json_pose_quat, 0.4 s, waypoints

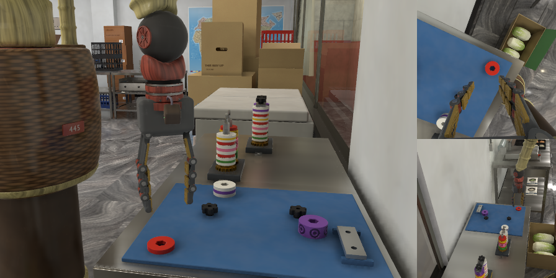R 537 -69 94, 0 1 -100, -66 -75 -1, 63. Base. Camera 935 -570 361, -51 82 -25, 85 53 0
{"arm": {"position": [0.537, -0.069, 0.094], "rotation": [0.004, -0.935, 0.354, 0.003], "gripper": 0.063}, "base": [0.000, 0.000, 0.000]}

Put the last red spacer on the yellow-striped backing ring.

{"arm": {"position": [0.546, -0.107, 0.052], "rotation": [0.002, -0.940, 0.341, 0.001]}}
